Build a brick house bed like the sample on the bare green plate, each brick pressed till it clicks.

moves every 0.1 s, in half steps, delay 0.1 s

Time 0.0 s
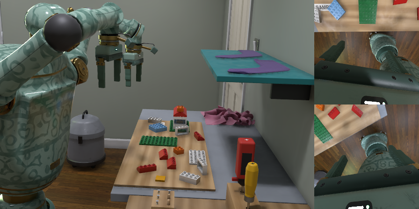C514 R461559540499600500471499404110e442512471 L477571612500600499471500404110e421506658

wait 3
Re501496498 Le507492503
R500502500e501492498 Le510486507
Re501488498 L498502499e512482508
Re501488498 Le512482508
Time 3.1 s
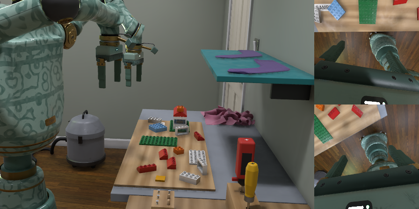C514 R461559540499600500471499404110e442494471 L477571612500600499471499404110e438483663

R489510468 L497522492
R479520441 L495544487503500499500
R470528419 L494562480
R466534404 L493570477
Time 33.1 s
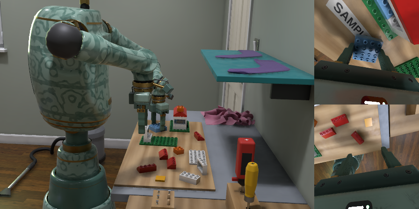C514 R490593527500600500494500400075e442517477 L503633649500600500556500417063e486557716

L500500500500500500490
L500500500500500500490
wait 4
L498484498
L500468492500504500500
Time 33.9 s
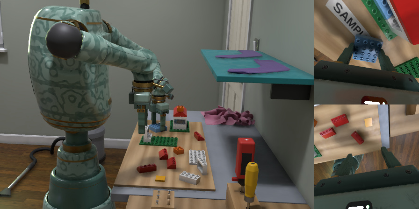C514 R490593527500600500494500400075e442517477 L503632649499600500556500417063e486557716

L500458470500516500500
L503456442500528500500
L503464422500536500500
L503474412500540500500
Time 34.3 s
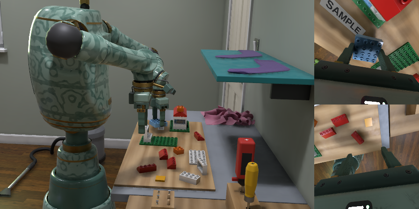C514 R490593527500600500494500400075e442517477 L504623640500600500543500410063e491554712

L503486408500544500500
L504492408500544498500e525512412
L505498410500542498500e517516413
L501504418500538500500
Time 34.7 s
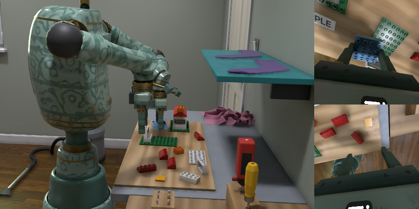C514 R490593527500600500494500400075e442517477 L504621619500600500511500401063e499555693

L500510440500528500500
L502512464498518498500
L501508486
L500502498500502500500
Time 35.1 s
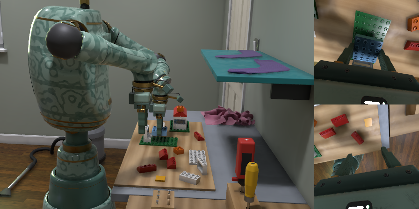C514 R490593527500600500494500400075e442517477 L505623608500600500492500400063e500557680

hold
hold
L498504500498500500500
L496510500
